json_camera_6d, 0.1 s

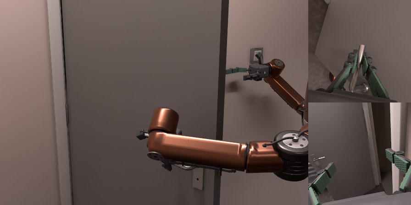R 409 -140 1999, -91 18 -39, -42 -26 87, 138. L 53 204 1323, 10 55 83, 53 -74 42, 14. Camera 1548, 0 -97 -25
{"right": {"position": [0.409, -0.140, 1.999], "rotation": [-0.051, -0.948, -0.313, -0.421, -0.264, 0.868], "gripper": 0.138}, "left": {"position": [0.053, 0.204, 1.323], "rotation": [-0.843, -0.400, 0.359, 0.529, -0.737, 0.422], "gripper": 0.014}}

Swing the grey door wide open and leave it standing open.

{"right": {"position": [0.410, -0.140, 1.999], "rotation": [-0.049, -0.948, -0.314, -0.421, -0.265, 0.868], "gripper": 0.138}, "left": {"position": [0.053, 0.204, 1.320], "rotation": [-0.848, -0.398, 0.349, 0.523, -0.735, 0.433], "gripper": 0.000}}
